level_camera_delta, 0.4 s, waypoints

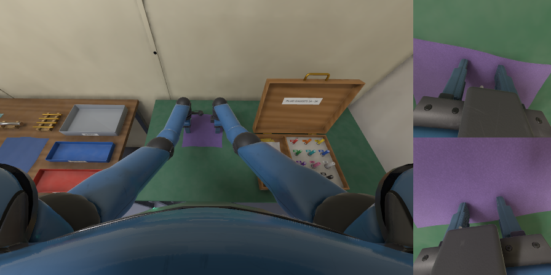R 70 817 537, 0 100 0, 1 0 100, 48. L -118 816 538, 1 100 0, 0 0 100, 48. Base. Head 0 60. Camera 831, 0 87 50, 100 0 0

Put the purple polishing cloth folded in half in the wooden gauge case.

R500503500 L500502500 B500500500
